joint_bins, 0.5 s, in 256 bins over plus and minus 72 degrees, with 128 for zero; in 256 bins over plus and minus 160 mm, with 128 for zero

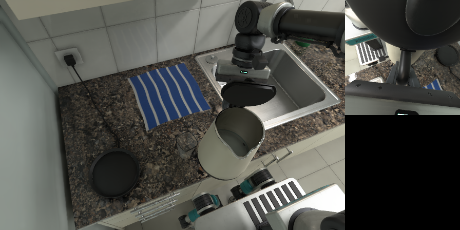R joints 94 20 12 96 12 88 -145, 127 -372 1148, 21 41 -89, 87 -49 -1, 24. Torso joints 246. Camera 416 -144 1670, -22 -48 -85, -93 36 3

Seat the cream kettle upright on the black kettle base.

112 129 130 126 142 111 169 0 128
